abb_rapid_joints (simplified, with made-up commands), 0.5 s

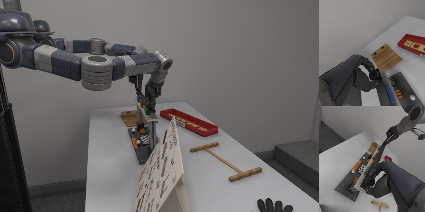R joints 28 79 -82 60 110 -75 -68, 559 -86 1024, 0 0 -100, -7 100 0, 32, tips 15 23 125, 24 70 125, 6 70 126, -10 40 66, -22 39 59. L joints 27 86 -95 68 61 -110 132, 559 263 1026, -1 0 -100, 6 -100 0, 33, tips 16 -23 125, 23 -70 125, 7 -71 125, -10 -40 66, -22 -39 60. Torso joints 666. Base. Camera 338 -1142 1340, 23 93 -29, 97 -24 -2
T_ROB_R: MoveAbsJ [28.4,78.8,-82.4,60.0,110.0,-74.9,-67.5], v10, fine, tool0;
T_ROB_R: g_MoveTo 32.2;
T_ROB_R: Set_thumb [15.5,22.7,124.6];
T_ROB_R: Set_index [23.6,70.1,125.5];
T_ROB_R: Set_middle [6.1,69.8,125.9];
T_ROB_R: Set_ring [-9.7,40.3,66.0];
T_ROB_R: Set_little [-21.6,39.2,59.0];
T_ROB_L: MoveAbsJ [26.8,85.9,-94.9,68.2,61.2,-110.0,131.8], v10, fine, tool0;
T_ROB_L: g_MoveTo 32.6;
T_ROB_L: Set_thumb [15.6,-23.0,124.8];
T_ROB_L: Set_index [23.3,-70.5,125.4];
T_ROB_L: Set_middle [6.5,-70.7,125.2];
T_ROB_L: Set_ring [-9.7,-40.2,65.9];
T_ROB_L: Set_little [-21.7,-39.1,59.8];
Set_torso [665.8];
Set_base [0.0,0.0,0.0];

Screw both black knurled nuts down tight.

T_ROB_R: MoveAbsJ [30.9,79.0,-82.7,64.6,107.8,-71.1,-59.8], v40, fine, tool0;
T_ROB_R: g_MoveTo 13.5;
T_ROB_R: Set_thumb [16.0,35.3,122.0];
T_ROB_R: Set_index [22.8,62.8,124.3];
T_ROB_R: Set_middle [6.1,61.3,123.6];
T_ROB_R: Set_ring [-9.7,40.3,64.0];
T_ROB_R: Set_little [-20.6,39.2,57.0];
T_ROB_L: MoveAbsJ [28.1,90.5,-100.4,72.2,65.6,-105.0,129.8], v50, fine, tool0;
T_ROB_L: g_MoveTo 14.1;
T_ROB_L: Set_thumb [16.1,-38.2,120.9];
T_ROB_L: Set_index [23.0,-63.2,124.2];
T_ROB_L: Set_middle [6.5,-64.3,123.2];
T_ROB_L: Set_ring [-9.7,-40.2,63.4];
T_ROB_L: Set_little [-20.7,-39.1,57.8];
Set_torso [659.0];
Set_base [0.2,0.2,0.0];
